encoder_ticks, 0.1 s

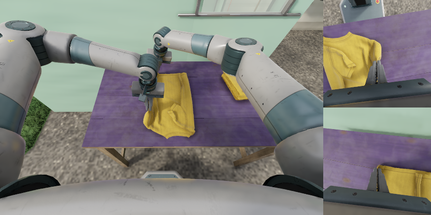R joints 78 6 -94 58 -99 65 53, 758 39 41, 16 17 -97, 3 -98 -17, 3. L joints 86 22 -106 115 79 -79 -86, 487 64 68, 0 6 -100, 2 100 6, 3. Torso joints 740. Base. Head 0 58. Camera 126 1 650, 53 0 -85, 0 -100 0
2935,2116,978,2710,920,2793,2647,3,3026,2303,841,3360,2945,1146,1067,3,740,0,0,2048,2048,2707

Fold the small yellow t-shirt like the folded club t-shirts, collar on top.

2923,2175,1011,2759,947,2759,2612,2,3043,2244,855,3333,2980,1114,1080,2,740,0,0,2048,2048,2707
